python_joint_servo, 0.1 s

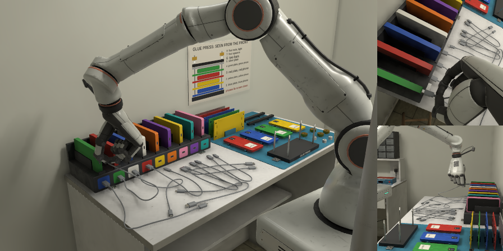R joints -36 38 79 -36 74 112, 635 366 104, 13 44 -89, 7 -90 -44, 0, tips 26 57 155, 29 73 158, 9 64 88, -14 61 79, -32 60 72. Torso joints 518. Base. Camera -317 684 572, 79 -51 -34, -55 -84 -2
arm.servo_j([-0.627, 0.658, 1.386, -0.629, 1.298, 1.962])
arm.gripper.move(0.000)
arm.move_thumb(0.026, 0.057, 0.155)
arm.move_index(0.029, 0.073, 0.158)
arm.move_middle(0.009, 0.064, 0.088)
arm.move_ring(-0.014, 0.061, 0.079)
arm.move_little(-0.032, 0.060, 0.072)
torso.move(0.518)
base.move(0.000, 0.000, 0.000)

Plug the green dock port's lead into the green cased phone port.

arm.move_thumb(0.026, 0.065, 0.151)
arm.move_index(0.029, 0.064, 0.152)
arm.move_middle(0.009, 0.064, 0.089)
arm.move_little(-0.031, 0.060, 0.071)
